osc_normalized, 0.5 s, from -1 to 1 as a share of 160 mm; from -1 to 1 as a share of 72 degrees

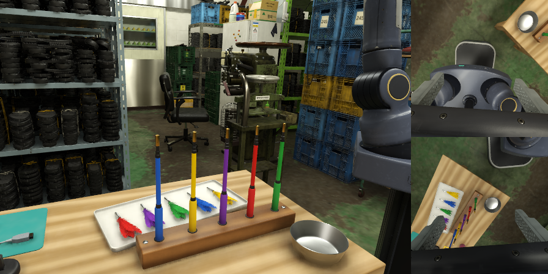R 269 -355 532, 0 0 -100, 0 100 0, 110. L 307 -31 517, 0 0 -100, 0 -100 0, 110. Camera 985 -269 384, -85 -44 -29, -47 88 3

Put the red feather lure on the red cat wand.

[0.119, -0.146, -0.139, 0.015, -0.006, -0.090, -0.76, 0.002, 0.001, 0.001, 0.000, 0.000, 0.000, -1.00]
